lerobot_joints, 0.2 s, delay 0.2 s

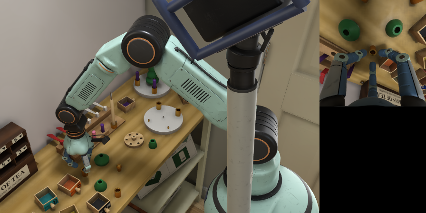R joints -19 39 98 -5 36 -73, 471 173 834, -1 -1 -100, -10 100 -1, 33, tips 0 -24 146, 21 12 146, -21 12 146. Torso joints 271. Base. Camera -197 725 1815, 41 -63 -65, -83 -55 1
{"j1.pos": -19.3, "j2.pos": 39.0, "j3.pos": 97.8, "j4.pos": -4.7, "j5.pos": 36.4, "j6.pos": -72.8, "grip.pos": 23, "thumb_x.pos": 0.0, "thumb_y.pos": -24.3, "thumb_z.pos": 146.1, "index_x.pos": 21.0, "index_y.pos": 12.3, "index_z.pos": 146.3, "middle_x.pos": -20.9, "middle_y.pos": 12.2, "middle_z.pos": 146.3, "t1.pos": 270.9, "forward.pos": 0.0, "left.pos": 0.0, "turn_left.pos": 0.0}

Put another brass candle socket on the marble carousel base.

{"j1.pos": -19.2, "j2.pos": 39.6, "j3.pos": 97.7, "j4.pos": -4.6, "j5.pos": 35.7, "j6.pos": -72.8, "grip.pos": 23, "thumb_x.pos": 0.0, "thumb_y.pos": -24.4, "thumb_z.pos": 146.1, "index_x.pos": 21.1, "index_y.pos": 12.5, "index_z.pos": 146.3, "middle_x.pos": -20.9, "middle_y.pos": 12.3, "middle_z.pos": 146.3, "t1.pos": 270.9, "forward.pos": -0.1, "left.pos": -0.1, "turn_left.pos": 0.0}
